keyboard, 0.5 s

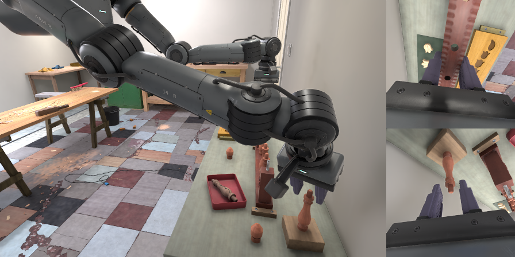R 232 301 377, 33 88 34, -72 0 70, 34. L 291 254 920, -1 100 0, -97 -1 24, 35. Base. Camera 1123, -1 38 92, 100 3 0

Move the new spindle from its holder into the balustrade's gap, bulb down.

R> x34 L> x34
